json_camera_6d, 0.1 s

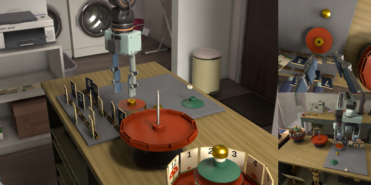R -45 -14 1167, 1 92 40, 80 23 -56, 45. Base. Camera 582, -3 -91 -40
{"arm": {"position": [-0.045, -0.014, 1.167], "rotation": [0.606, -0.324, 0.727, 0.795, 0.230, -0.561], "gripper": 0.045}, "base": [0.000, 0.000, 0.000]}

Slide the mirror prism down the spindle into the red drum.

{"arm": {"position": [-0.031, -0.017, 1.196], "rotation": [0.605, -0.332, 0.723, 0.796, 0.228, -0.561], "gripper": 0.045}, "base": [0.000, 0.000, 0.000]}
